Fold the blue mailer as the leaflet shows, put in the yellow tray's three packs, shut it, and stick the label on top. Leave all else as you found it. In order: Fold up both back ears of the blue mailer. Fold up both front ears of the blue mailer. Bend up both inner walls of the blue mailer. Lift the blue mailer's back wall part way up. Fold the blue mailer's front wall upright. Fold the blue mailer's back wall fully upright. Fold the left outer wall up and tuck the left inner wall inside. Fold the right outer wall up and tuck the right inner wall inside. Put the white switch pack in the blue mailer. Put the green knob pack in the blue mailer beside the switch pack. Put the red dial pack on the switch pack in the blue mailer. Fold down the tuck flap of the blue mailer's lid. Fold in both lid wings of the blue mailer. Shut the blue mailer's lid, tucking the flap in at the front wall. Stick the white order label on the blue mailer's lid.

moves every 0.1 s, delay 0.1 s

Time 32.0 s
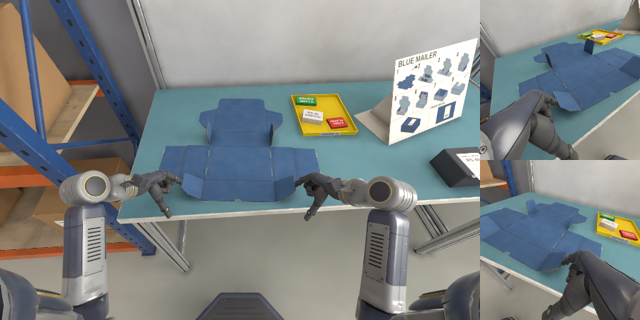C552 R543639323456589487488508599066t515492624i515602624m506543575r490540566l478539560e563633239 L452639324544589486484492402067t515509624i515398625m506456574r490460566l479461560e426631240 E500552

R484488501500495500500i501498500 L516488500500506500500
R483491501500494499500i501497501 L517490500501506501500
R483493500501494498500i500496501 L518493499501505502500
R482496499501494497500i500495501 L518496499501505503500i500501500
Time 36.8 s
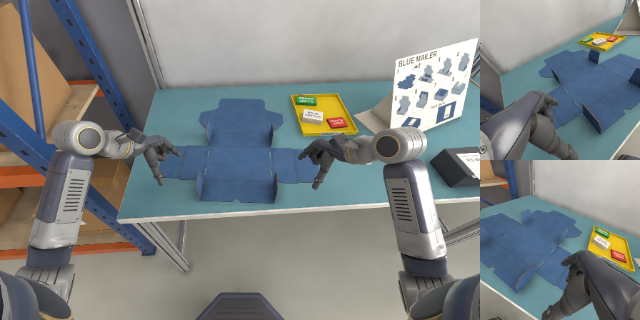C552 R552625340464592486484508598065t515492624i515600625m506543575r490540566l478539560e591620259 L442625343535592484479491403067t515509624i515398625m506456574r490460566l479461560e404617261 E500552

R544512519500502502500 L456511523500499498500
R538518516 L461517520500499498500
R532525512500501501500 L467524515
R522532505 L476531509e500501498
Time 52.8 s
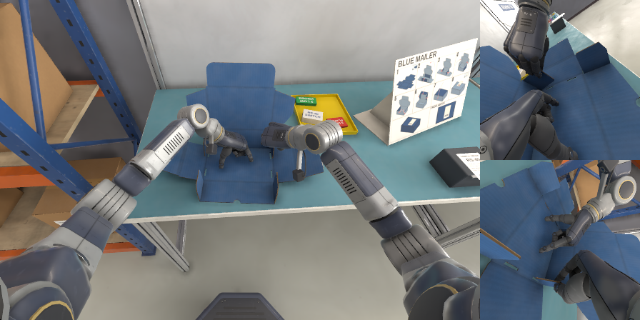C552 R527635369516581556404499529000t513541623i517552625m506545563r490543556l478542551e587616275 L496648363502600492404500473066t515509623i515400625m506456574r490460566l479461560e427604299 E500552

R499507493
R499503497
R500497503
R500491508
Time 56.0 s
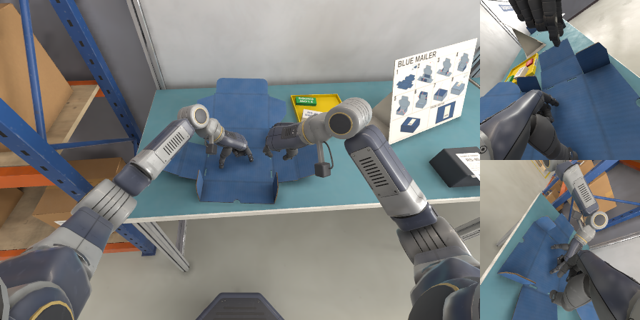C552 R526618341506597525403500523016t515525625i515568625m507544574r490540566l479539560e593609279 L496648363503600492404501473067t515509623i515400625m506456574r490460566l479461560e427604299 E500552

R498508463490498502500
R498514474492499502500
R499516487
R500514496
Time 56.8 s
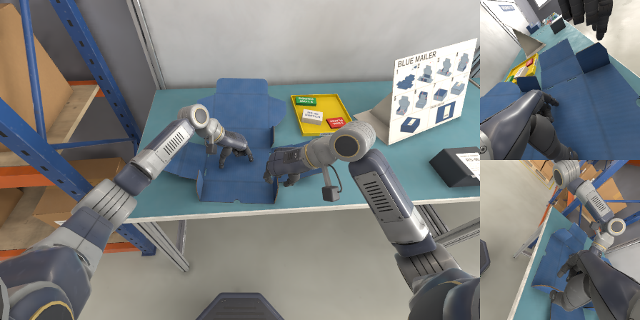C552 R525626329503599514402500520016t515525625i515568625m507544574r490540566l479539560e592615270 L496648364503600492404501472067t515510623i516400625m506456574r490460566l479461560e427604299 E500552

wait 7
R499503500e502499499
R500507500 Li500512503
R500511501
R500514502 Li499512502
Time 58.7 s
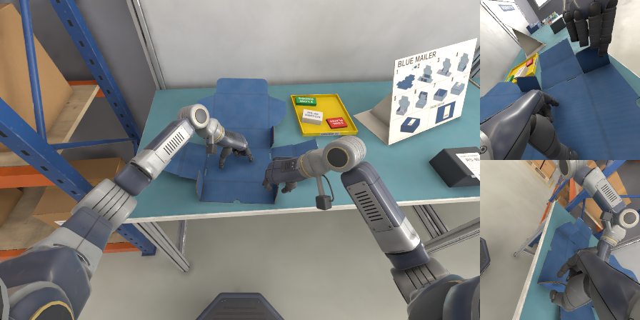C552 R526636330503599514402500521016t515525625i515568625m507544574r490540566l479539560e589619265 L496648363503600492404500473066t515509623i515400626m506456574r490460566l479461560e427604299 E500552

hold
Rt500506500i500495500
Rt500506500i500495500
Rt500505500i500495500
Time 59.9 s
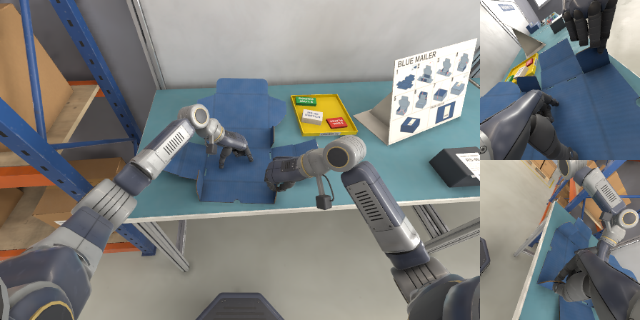C552 R526636330503599514402500521000t515541624i516554625m507544574r490540566l479539559e589619265 L496648364502600492404500473066t515509623i515400626m506456574r490460566l479461560e428604299 E500552

Rt505533481i507468480m500500497l501500497 Li500508501
Rt505533482i507468481m500500497r500500497l501500497
Rm500500497r500500497
Rm500500497r500500497l500500498 Li500509502
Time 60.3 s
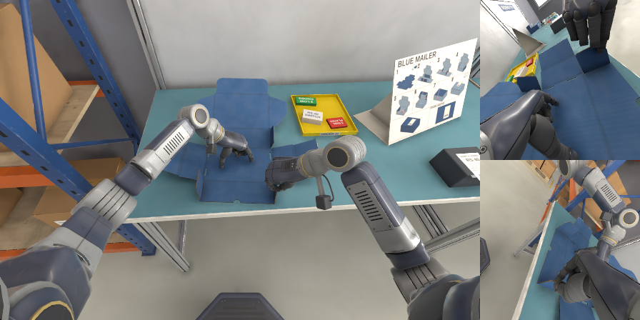C552 R526636330503599514402500521000t515542624i517553625m507544570r490540562l479539556e589619265 L496648363503600492404500473066t515509623i515400625m506456574r490460566l479461560e427604299 E500552

Rm500500497r500500497l500500498 Li500510502
Li500511502
Rt506533482m500500497r500501497l500501498 Li500512502
hold
R500498503498500500500m500500497l500501498
R500495506497500500500r499501499 Lt501496500
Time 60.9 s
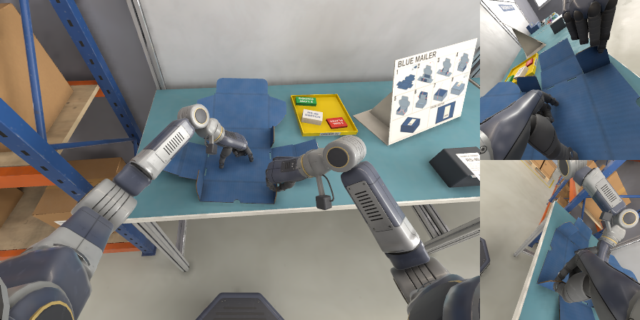C552 R526636330503599513402500521000t515542624i517553625m507544565r491541557l479540552e590619266 L496648363503600492404500473067t515509623i515400625m506456574r490460566l479461560e427604299 E500552

R501493509496501501500
R501492512496502501500m500501499r499501499l500501499
R501492515495502501500 Lt502495501
R501492518494502502500
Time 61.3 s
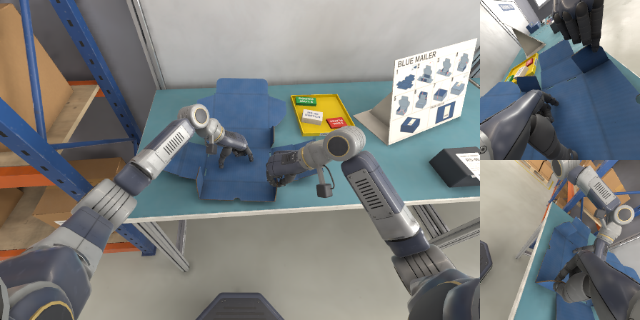C552 R526633334502600507403500523000t515542624i517553625m507545563r490542556l478541551e591615273 L496648364502600492404500473066t515508623i515399625m506456574r490460566l479461560e428604299 E500552

R501494521494502502500
R501496522494502501500
R502499523494502501500
R502502523494502502500
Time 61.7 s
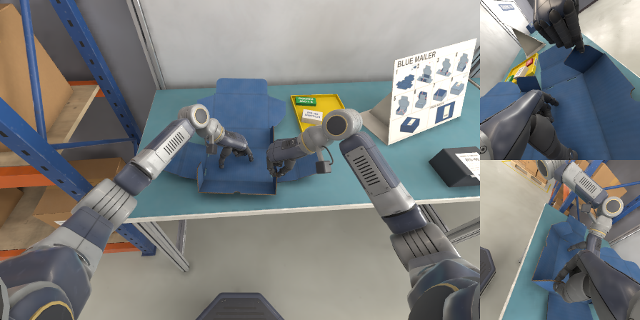C552 R526630342499600496403500525000t515541624i517552625m507545563r490542556l478541551e590609283 L496648364502600492404500472066t515508623i515400625m506456574r490460566l479461560e428604299 E500552

R501505523495502502500
R501507521495502501500 Lt503497501i501512503
R501506513
R501505505 Lt503497500
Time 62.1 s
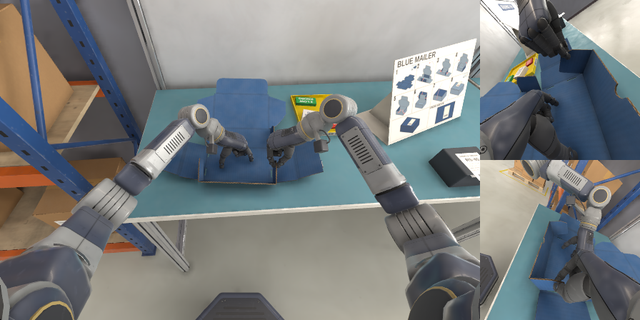C552 R527631350496599487404500527000t514541624i517552625m507545563r490542556l478541551e588605289 L496648364502600492404500473065t515508623i515400625m506456574r490460566l479461560e428604299 E500552

Lt502497500
hold
Lt503498500
R500505502500500500500t507533481i506470482r500501499 Li500512502
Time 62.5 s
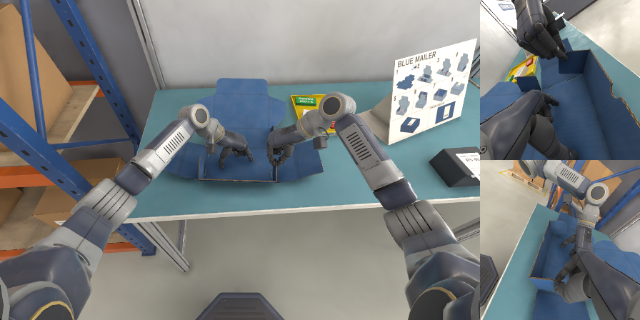C552 R527631350496599487404500527000t514541624i517552625m507545563r490542556l478541551e588605289 L496648364502600492404500473065t516508623i515400625m506456574r490460566l479461560e428604299 E500552

R501507509497501501500e499495506
R501510515495502501500
R501513516496501501500
R501514514497501501500
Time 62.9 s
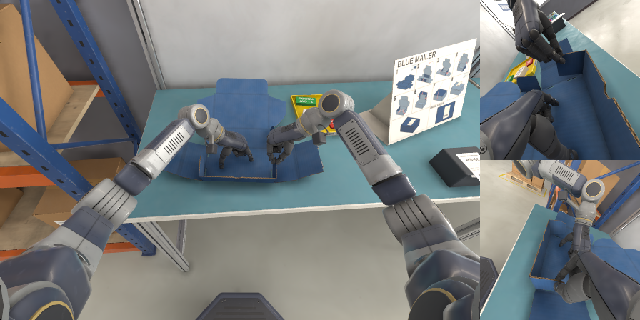C552 R527632354494598482404500529000t514542623i517552625m507545563r490543556l478541551e586602293 L496648364502600492404500473065t516508623i515400625m506456574r490460566l479461560e428604299 E500552

R501514512
R501513510t508532482 L497511497
R501510505500500499500 L497508497
L497502497t500488503i500512502
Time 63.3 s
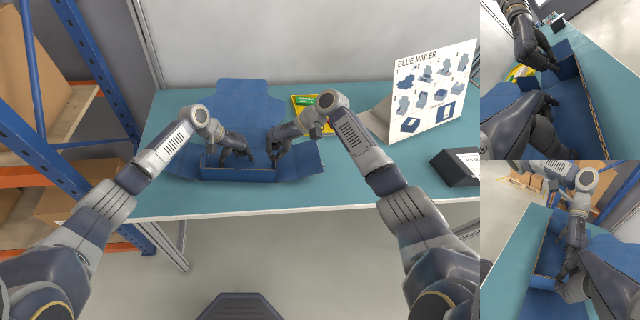C552 R527636359493598480405500530000t513542623i517552625m507545563r490543556l478541551e584601295 L496648363502600492404500473065t516508623i515400625m506456574r490460566l479461560e427604299 E500552

L497490497t499481502i500515501e496492505
Rt509533482 L497477498i500512500
L499465498500498501500i500506499
L501463497500496501500t499493499i500507499
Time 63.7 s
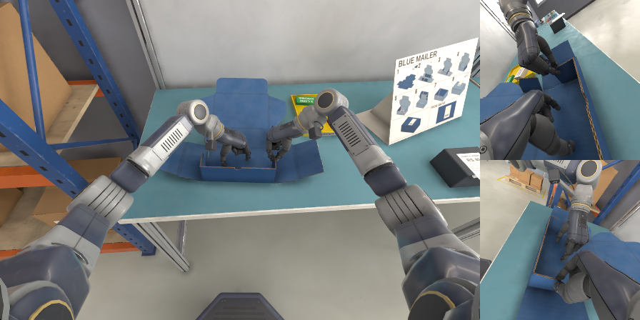C552 R527636358494598480405500530000t514542623i517552625m507545563r490543556l478541551e584601294 L495641362500600491404498472040t516490625i515414626m506456574r490460566l479461560e425600300 E500552

L501471494500492501500t499492500i500510500
L502480491500487501500t499491500i500511500
L502488489500484502500t500491500i500511500
L502493488501483502500t500492500i500506500
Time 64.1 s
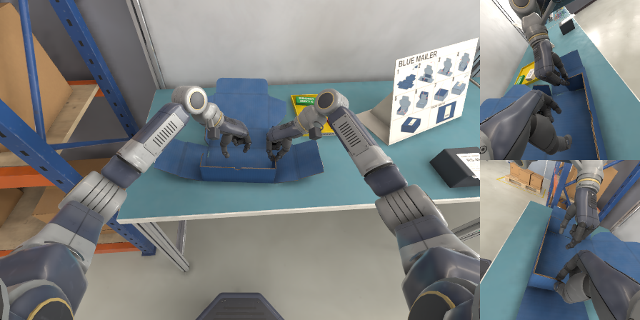C552 R527636358494598480405500530000t514542623i517552625m507545563r490543556l478541551e584601294 L496630359500600492410496458026t515481625i515425626m506456574r490460566l479461560e422600299 E500552

L503495488501482501500t500497500i500505500e494504494
Rt510533482 L503495488500482501500t500500499
L503495488500482502500t501487497i502516496m500500498r500500498l500500498
L503495488501482502500t500499500i500501500m500500501r500499500l501500500
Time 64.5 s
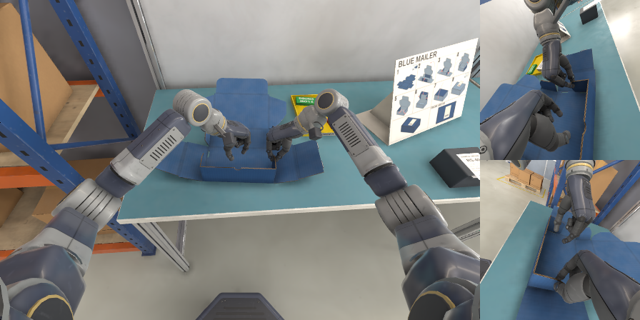C552 R527637358494598480405500530000t514542623i517552625m507545563r490543556l478541551e584601294 L497628355500600493425495435017t515476624i515431626m506456574r490460566l479461560e420603296 E500552

L503494488501482501500m500500501r500500501
L503494487501482501500m500500501r500500501l500500501
L503495487501482502500
L503495488500482502500
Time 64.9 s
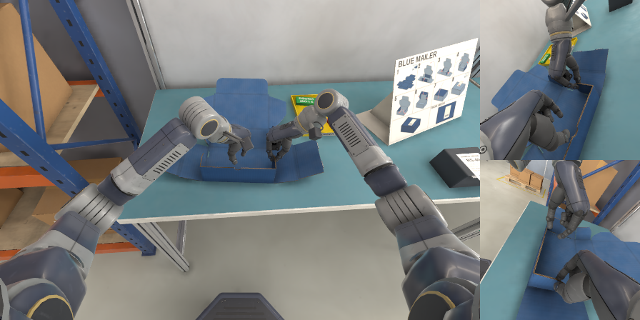C552 R527637358494598480405500530000t514542623i517552625m507545563r490543556l478541551e584601294 L498625349500600494446495416016t515475624i515432626m506456575r490460566l479461560e422605295 E500552

L503495489500483502500
L503495490501485501500e508497506
Rt511533481 L502496492501488501500
L501497495500493501500
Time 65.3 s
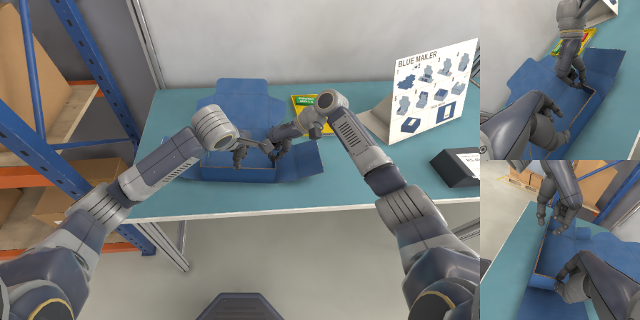C552 R527636359494598480405500530000t514542623i517552625m507545563r490543556l478541551e584601294 L499623345499600495468495405016t515475624i515432626m506456575r490460566l478461560e425604297 E500552

hold
L500500499500499500500
hold
hold
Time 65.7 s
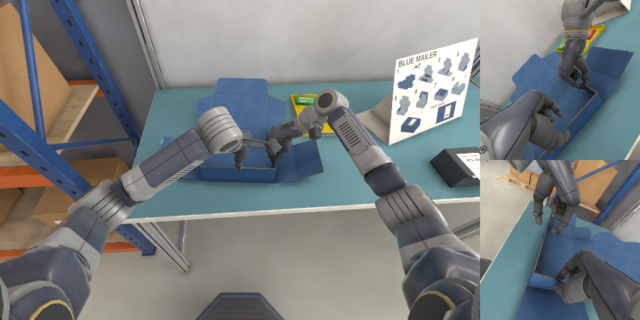C552 R527636359494598480405500530000t514542623i517552625m507545563r490543556l478541551e584601294 L500622344499600495473495404016t515475624i515432626m506456575r490460566l478461560e426604298 E500552

hold
hold
L499500499
hold
L499500499
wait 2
Rt512533481i506470483 L500503499
L500506499
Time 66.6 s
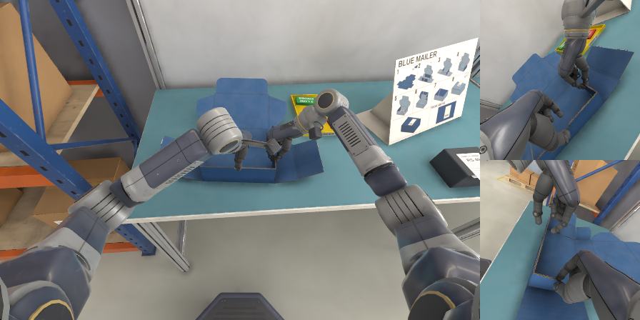C552 R527636359494598480405500530000t514542623i517552625m507545563r490543556l478541551e584601294 L500623344499600495473495404016t515475624i515432626m506456575r490460566l478461560e426604297 E500552

L499511500
L499516500
L500518499
L500517499
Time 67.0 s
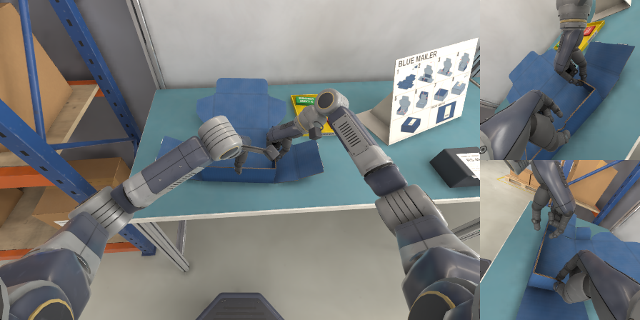C552 R527636359494598480405500530000t515542623i517552625m507545563r490543556l478541551e584601294 L500630344498600495473495404016t515475624i515432626m506456575r490460566l478461560e426608294 E500552

L500512499
L500507499500500500500
L500504499
hold
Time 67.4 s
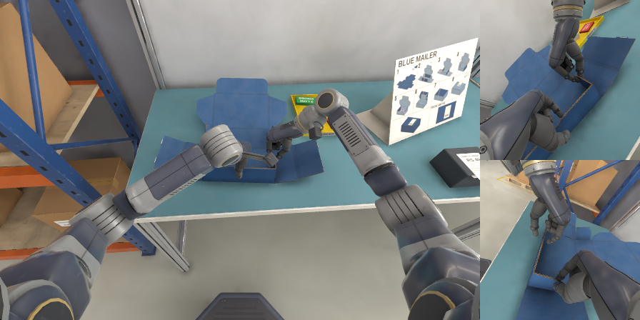C552 R527636359494598480405500530000t515542623i517552625m507545563r490543556l478541551e584601294 L500634344498600495473495404016t515475624i515432626m506456575r490460566l478461560e425610292 E500552

hold
Lt500495500i500505500
Lt500494500i500506500
Lt500494500i500506500
Lt500495500i500507500
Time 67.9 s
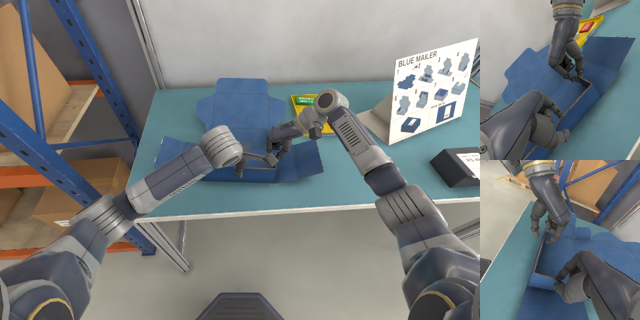C552 R527636359494598480405500530000t515542623i517552625m507545563r490543556l478541551e584601294 L500634344498600495473495404009t515471625i515437626m506457574r490460566l478461560e425610292 E500552

Lt500495500i500506500
Lt500495500i501507500
Rt513534481 Lt500495500i501507500
Lt500495500i500502499
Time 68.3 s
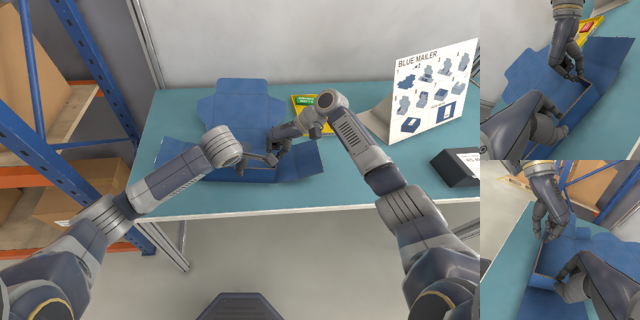C552 R527636359494598480405500530000t515542623i517552625m507545563r490543556l478541551e584601294 L500634344499600495473495404000t515465625i516443627m506457574r490460566l478461560e425610292 E500552

Lt500495500i500501499
Lt500495500
Lt500497499i501507499
Lt501487495i503518494m500500498r500500498l501500498
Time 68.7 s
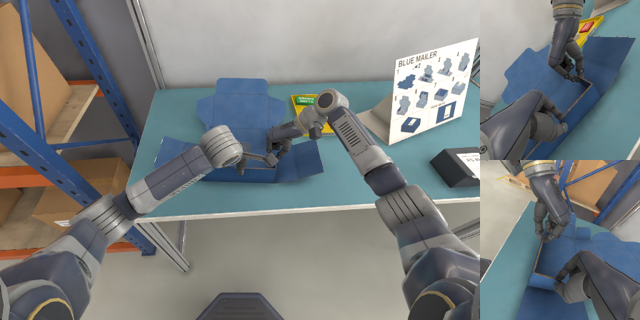C552 R527636359494598480405500530000t515542623i517552625m507545563r490543556l478541551e584601294 L500634344498600495473495404000t515459625i516443626m506457574r490460566l478461560e425610292 E500552

Lt502482491i504524489m500500497r500500497l501500497
Lt502480491i505524489m500500497r500500497
Lt502479490i504524488m500500497r500500497l501500497
L500501499t502476488i505527486m500500497r500500497
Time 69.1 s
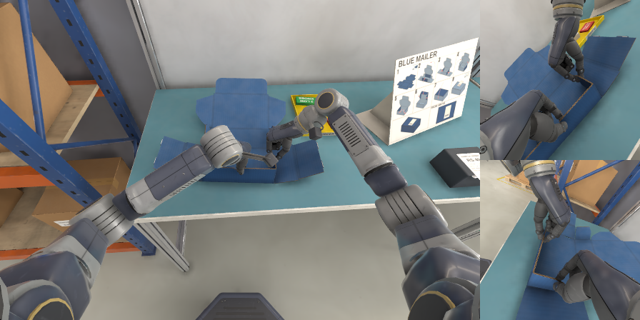C552 R527636358494598480404500530000t515542623i517552625m507545563r490543556l478541551e584601294 L500634344498600495473495404000t516458624i516446626m506456571r490460563l479461557e425610292 E500552

Rt510526487i504477488 L499503499t502473486i506530484m500500497r500500497l500500498
Rt504509497i501492497 L499504499t503470483i507533481m500500497r500500497l500500498
Rt500499500i500501500 L500505499t503468483i507534480m500500497l500500498
Rt500498500i499502500 Lm500500497r500499497l500499498
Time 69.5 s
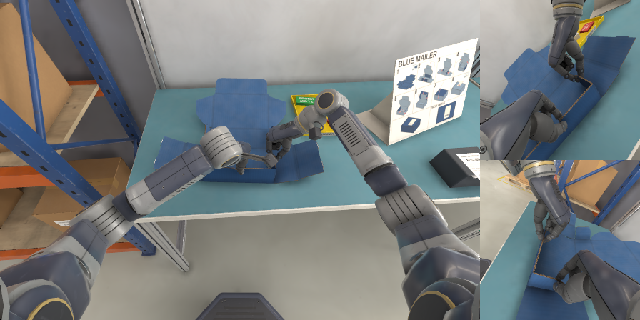C552 R527637359494598480405500530000t515541624i517553625m507545563r490543556l478541551e584601294 L500634345499600495473495404000t516458623i516446625m506456567r491460560l479461554e425610292 E500552

Rt501497500i500503500 Lm500500497l500499498
Rt501497500i500504500
R500499500t501487500i499513500m500498503r500498504l500499504 Lt503469483m500499498r499499499l500499499
R501487503t500480500i499520500m500499504r500499503l500499503
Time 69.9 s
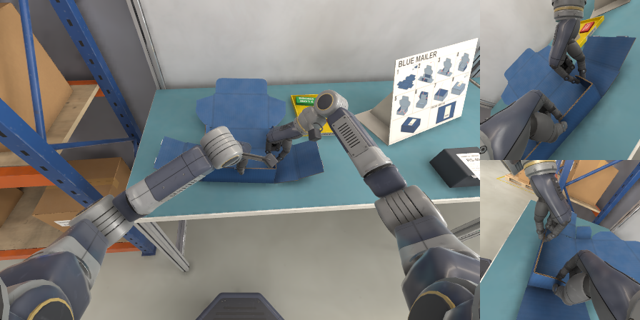C552 R527637358494598480405500530000t515537624i517557625m507545563r490543556l478541551e584601294 L500634345499600496473495404000t516458623i516447625m506456564r491459557l479460552e426610292 E500552

R503474506t500474500i499525500m500499508r500498507l501498506
R503469507t499473500i499526500m500499507r500499504l500499503 Lr500499499l500499499
R502471507t500478500i500521500m500500506l500500502
R501482504t500487500i500512500r500500502l500500502
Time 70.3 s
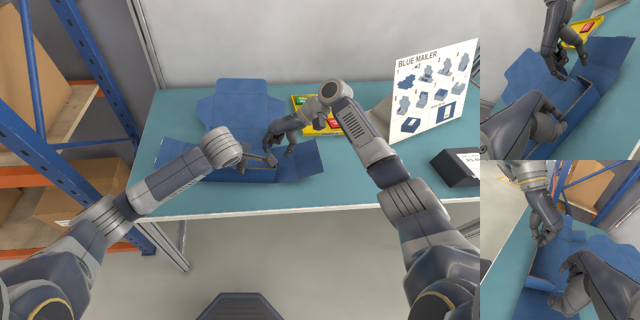C552 R528627361494598480405500530044t515507624i515588626m507543572r490540562l478539556e584595298 L500634345499600496473495404000t516458623i516447625m506455563r490458556l478458551e426610292 E500552

R501494501r500500502
Rr500500502
Rm500500501r500500502l501500502
Rr500500502
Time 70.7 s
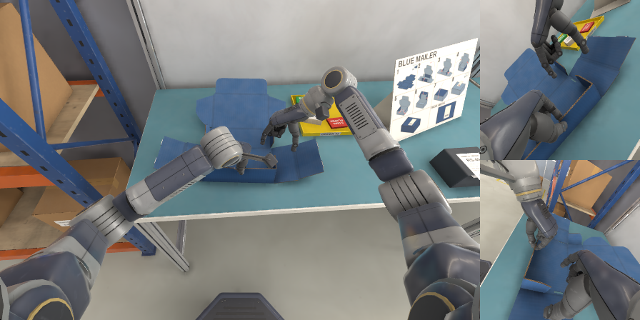C552 R529624362494598480405500530057t515498624i515596626m507544574r490540565l478539559e584595299 L500634345499600496473495404000t516458623i516447625m506455563r490458556l478458551e426610292 E500552

R500499500499502501500
R501498501497504502500
R503496503495508504500e503497500
R503494504494512505500
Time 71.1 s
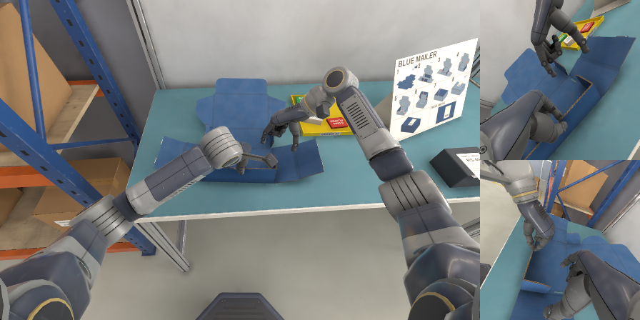C552 R529623363489597476407498536057t515498624i515596626m507544574r490540566l479539560e585594299 L500634345499600496473495404000t516458623i516447625m506455563r490458556l478458551e426610292 E500552

R504493505493514505500
R504492505492514506500
R504493505492514506500
R504493505492514506500
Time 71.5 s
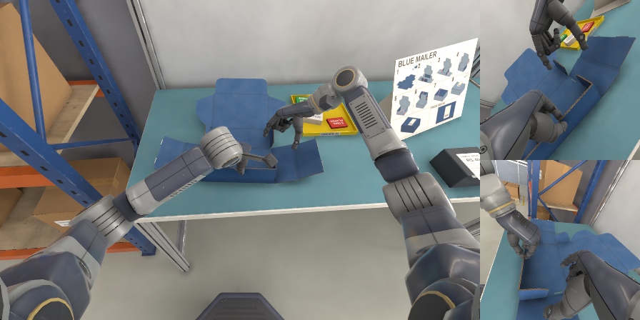C552 R530619365475592469417496556057t515498624i515596626m507544574r490540566l479539560e586595297 L500634345499600496473495404000t516458623i516447625m506455563r490458556l478458551e426610292 E500552

R504493505492515506500
R504493505492515506500
R504493504492514506500
R504494504493514506500
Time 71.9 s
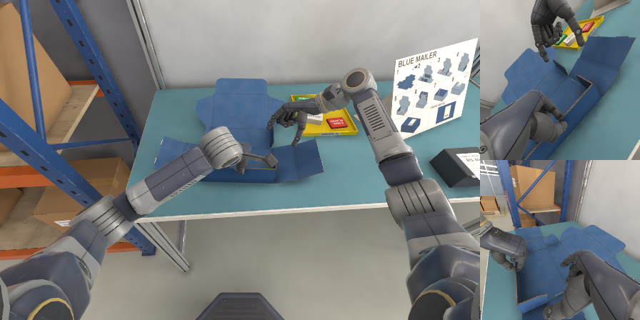C552 R531616367459584465432497573057t515498624i515596626m507544574r490540566l479539560e587597295 L500634345499600496473495404000t516458623i516447625m506455563r490458556l478458551e425610292 E500552

R503496506493514506500
R501499507492514507500
R500503510493514508500
R499507512494513509500e498507496
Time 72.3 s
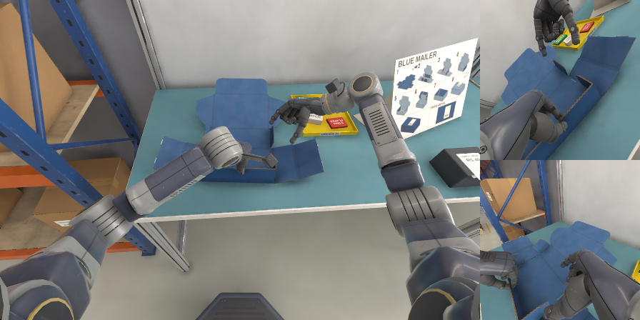C552 R532615371443575467450500586057t515498624i515596626m507544574r490540566l479539560e587600293 L500634345499600496473495404000t516458623i516447625m506455563r490458556l478458551e425610292 E500552

R498509512493513510500
R498509512493513510500
R498510513494513509500
R497510513494513509500
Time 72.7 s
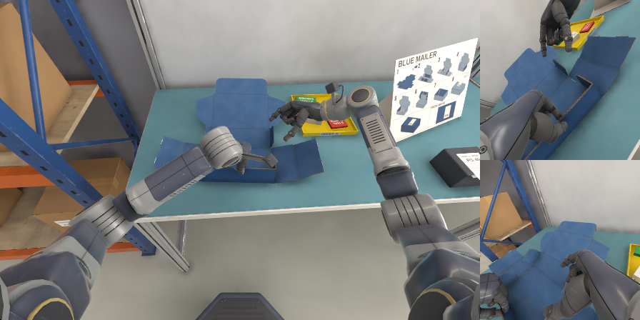C552 R530619377427562473468503595057t515498624i515596626m507544574r490540566l479539560e585604291 L500634345499600496473495404000t516458623i516447625m506455563r490458556l478458551e425610292 E500552

R497510512494513510500 Lt502469483i507534479m500500499r500499500
R497510512494513510500
R497510512494513510500
R497510512494513510500
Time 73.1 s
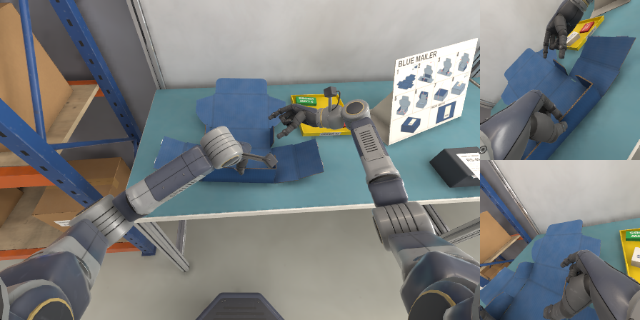C552 R528623383414547483486509599057t515498624i515596626m507544574r490540566l479539560e581609289 L500634345499600496473495404000t516458623i516447625m506455563r490457556l478458551e425610292 E500552

R497509511494513509500
R497508510495512508500
R498505507496509506500
R498504504497506504500
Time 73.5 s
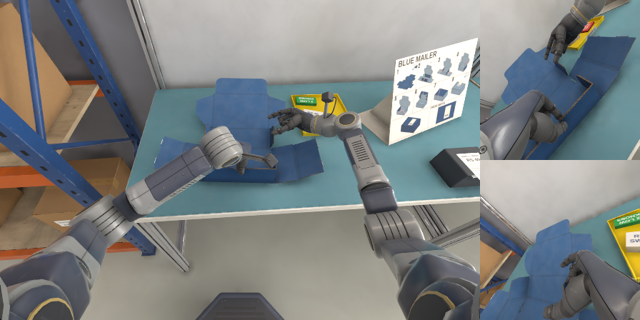C552 R527626388407535496502517599057t515498624i515596626m507544574r490540566l479539560e578612287 L500634345499600496473495404000t516458623i516447625m506455563r490457556l478458551e426610292 E500552

R499501502
hold
hold
R499500499
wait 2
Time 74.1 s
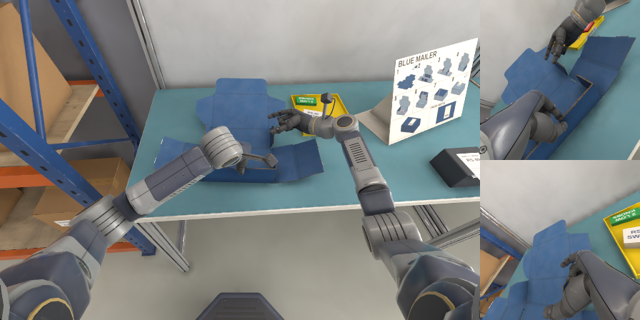C552 R527626389406534497504518598057t515498624i515596626m507544574r490540566l479539560e578613287 L500634345499600496473495404000t516458623i516447625m506455563r490457556l478458551e426610292 E500552

hold
R499500499
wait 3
R500503498
R500507497
R500512495500500501500
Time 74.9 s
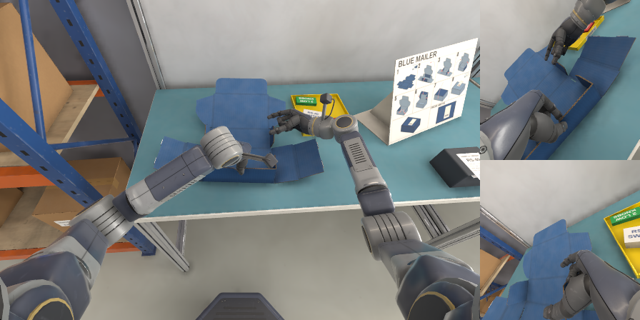C552 R526628389406534497504518598057t515498624i515596626m507544574r490540566l479539560e577613286 L500634345499600496473495404000t516458623i516447625m506455563r490457556l478458551e426610292 E500552

R499516493500499501500
R499514491e500505493
R499508489501500500500e502506491
R500500487 Lt501469484
